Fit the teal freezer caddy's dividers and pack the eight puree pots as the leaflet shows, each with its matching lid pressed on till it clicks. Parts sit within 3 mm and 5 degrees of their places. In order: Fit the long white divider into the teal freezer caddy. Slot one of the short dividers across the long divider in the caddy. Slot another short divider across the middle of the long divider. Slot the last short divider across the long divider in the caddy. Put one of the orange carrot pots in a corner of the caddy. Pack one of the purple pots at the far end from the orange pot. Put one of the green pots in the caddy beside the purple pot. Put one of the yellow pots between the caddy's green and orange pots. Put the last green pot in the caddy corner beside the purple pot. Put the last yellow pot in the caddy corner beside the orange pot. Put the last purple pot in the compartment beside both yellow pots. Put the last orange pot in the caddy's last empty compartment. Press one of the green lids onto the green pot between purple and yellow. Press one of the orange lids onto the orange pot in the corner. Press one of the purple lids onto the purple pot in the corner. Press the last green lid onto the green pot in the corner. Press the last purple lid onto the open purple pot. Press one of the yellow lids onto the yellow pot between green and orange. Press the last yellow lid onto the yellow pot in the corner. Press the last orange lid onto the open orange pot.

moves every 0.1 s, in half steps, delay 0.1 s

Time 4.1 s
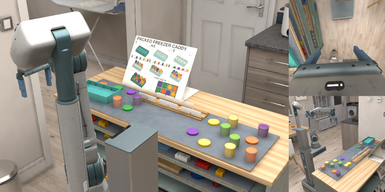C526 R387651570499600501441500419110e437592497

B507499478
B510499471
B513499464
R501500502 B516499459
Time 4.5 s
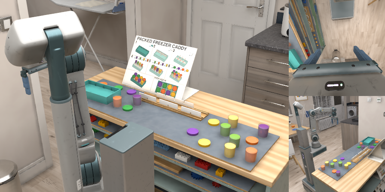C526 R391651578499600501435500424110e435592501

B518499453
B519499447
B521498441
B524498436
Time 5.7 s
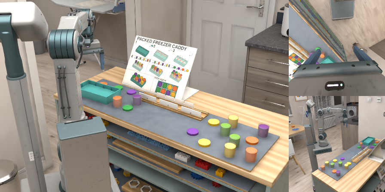C526 R436651622500600501404500474110e429592533

B533497411
B533497410
B533497410
B533497411
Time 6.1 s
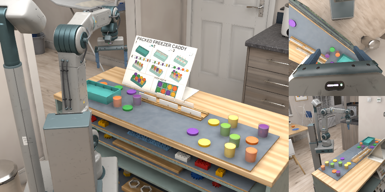C526 R462651631500600501400500499110e433592547

B532497413
B531497415
B530497418
B529497422
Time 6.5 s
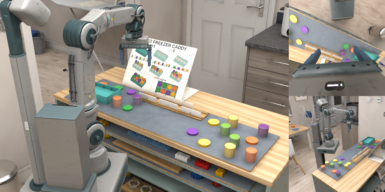C526 R488651634500600501403500524110e439592559

B528497426
B526497430
B524497434
B523497439
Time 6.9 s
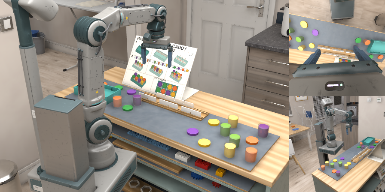C526 R510651631501600501410500544110e447592568

B521498444
B519498451
R498500501 B516498457
B514498463
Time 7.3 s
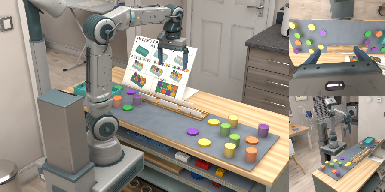C526 R526651626501600501418500557110e454592573

B511498469
B509498476
B507498481
B504499488
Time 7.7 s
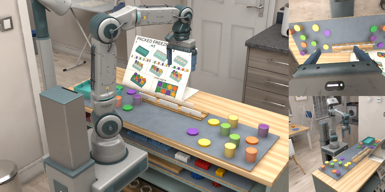C526 R533651623501600501422500563110e457592576

R498500501
hold
hold
hold
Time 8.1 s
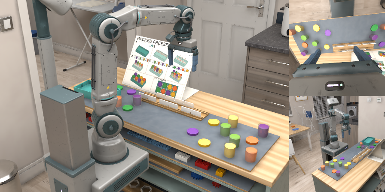C526 R533651622501600501422500563110e457592576

R499516513500488500460 B500500500
R498532529500476500460
R499544542500466500460
R500546544500462500460
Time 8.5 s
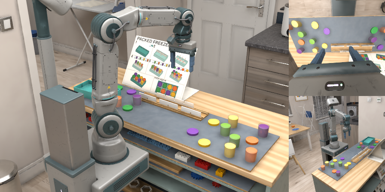C526 R533657627501600501414500552070e460592577

R497548543500462500460
R498548545500462500485
R498550545500462500500
R498548545500462500500
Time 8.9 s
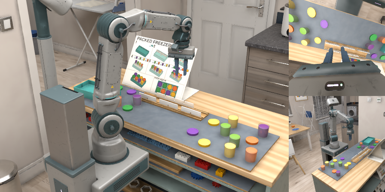C526 R533667637500600501404500526026e466593580

R500548544500462500500
R498548545500460500500
R498550545500462500500
R498548545500462500500
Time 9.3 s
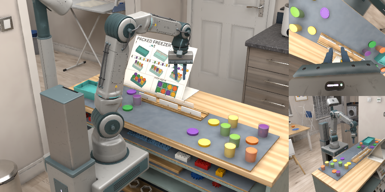C526 R532677646500600500400500499026e472595585

R499548547500462500500
R498548545500462500500
R500548544502462499500
R498548545502462499500
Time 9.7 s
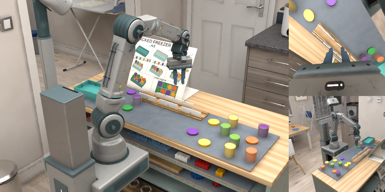C526 R532687655500600500404500472026e480598590

R498548545500462500500
R498550545500462500500
R498548545500462500500
R498548545500462500500
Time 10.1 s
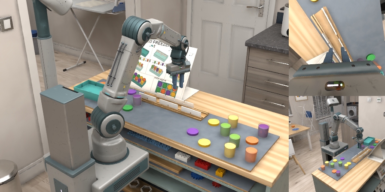C526 R532697664500600500415500448026e487602597

R498548545500462500500
R498548545500462500500
R500544539500466500500
R500538535500470500500
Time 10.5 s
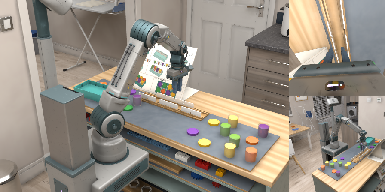C526 R531706673500600500432500427026e495608604

R501522522502482499500
R499508507
hold
hold
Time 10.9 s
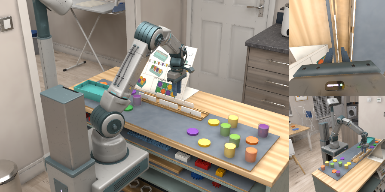C526 R531709676500600500438501422026e496609606

hold
R499520498
R498540496499502503500
R500552496
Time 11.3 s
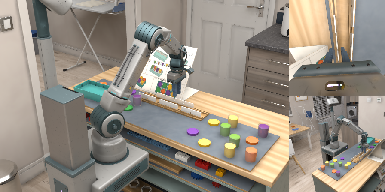C526 R531713675500600500437500422026e498611606

R501546497500500500500
R499528498
hold
hold
